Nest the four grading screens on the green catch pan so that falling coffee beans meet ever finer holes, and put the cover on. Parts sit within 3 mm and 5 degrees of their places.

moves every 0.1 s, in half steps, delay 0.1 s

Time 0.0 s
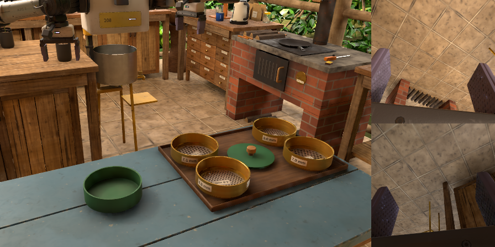C525 R395585548502600499401502483094e323555585 L505569609498600498420500561094e550536678

hold
B502500497
B507500489
B515500478
B523500467
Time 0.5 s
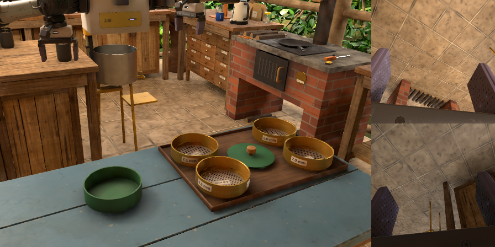C525 R392585546502600499401502486094e321555585 L504570604498600498422500563094e550536671

B531501457
B538502448
B544504439
B549507431
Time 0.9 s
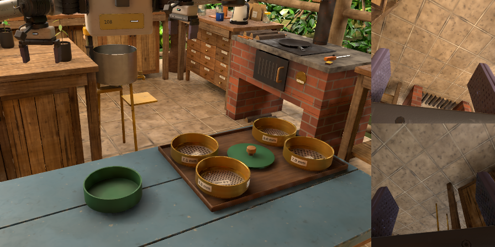C525 R376585538502600498400502501094e312555587 L495570579498600498432500574094e551536639

B554510426
B557513422
B559517419
B558521417
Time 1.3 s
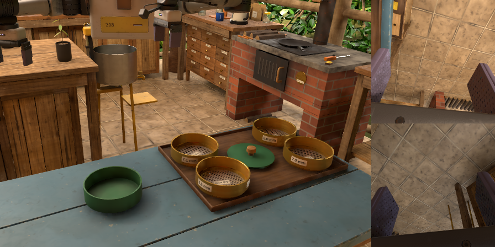C525 R355585530501600498403502523094e303555593 L480569544498600499450500587094e548536590

B557524418
B554526420
B550529423
B544530427
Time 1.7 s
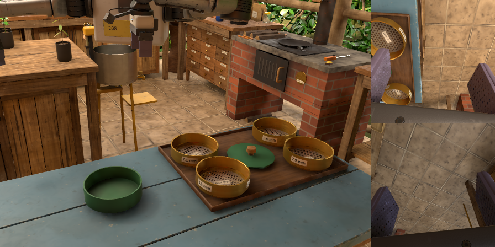C525 R337585530501600498411502545094e301555603 L462569513497600499472500596094e539536543

B539529433
B532526442
B526523451
B520519460
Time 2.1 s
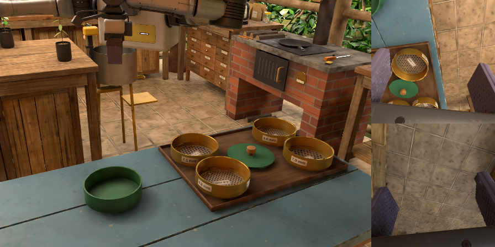C525 R327585534500600497420502560094e305555613 L447569497497600500489500599094e528536512

B514515470
B508510481
hold
hold
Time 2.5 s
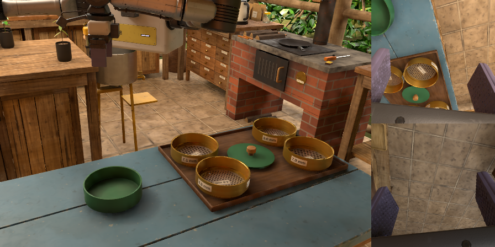C525 R325585537500600498424502565094e307555617 L442569492497600500496500600094e524536502

hold
L513504493500492500460 B501500499
L529510484500484503460
L545516471500476506460
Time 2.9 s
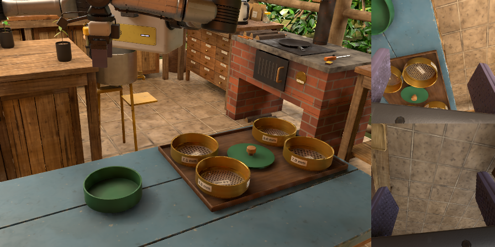C525 R324585537500600498424502565094e307555617 L444570491497600500490500600094e526537502

L557520468498468507500
L567522464498462507500
L569522459498462507460
L570524458498462507460
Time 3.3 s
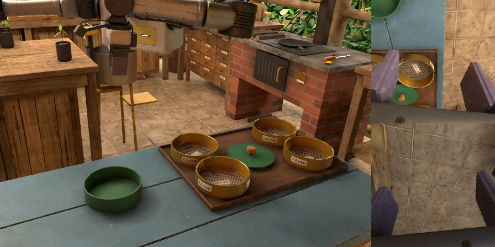C525 R324585537500600498424502565094e307555617 L457575483492600497466500594066e539541506

L569526459496460507464
L570524461496460507500
L570524458496460507500
L570524458496460504500e550506527
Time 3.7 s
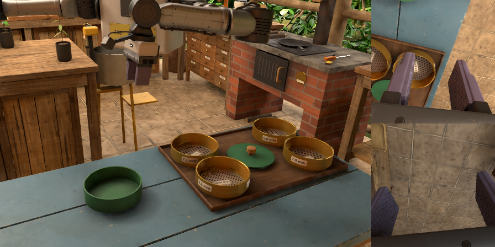C525 R324585537500600498424502565094e307555617 L472580475488599492440499580034e552545511

L570524458496460504500
L570524458494460506500
L570528458493462504500
L569532459493462504500
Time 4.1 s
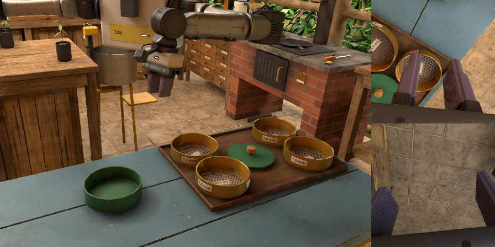C525 R324585537500600498424502565094e307555617 L487585466488598484420500560030e561547517

L566538462493460504500
L563544465493460504500
L560552465491460503500
L555556467493460501500
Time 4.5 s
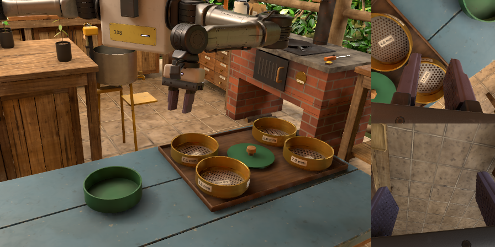C525 R324585537500600498424502565094e307555617 L501594458491597476406500534030e568550521

L552562470493460501500
L545566474493462501500
L542570477492462500500
L537568478492462500500e503512503
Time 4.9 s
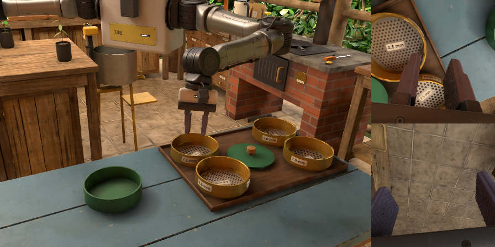C525 R324585537500600498424502565094e307555617 L511608452498595470400500506030e569555523

L533562482493466501500
L527548485494474500500
L519534491496482498500
L509520495497490500500
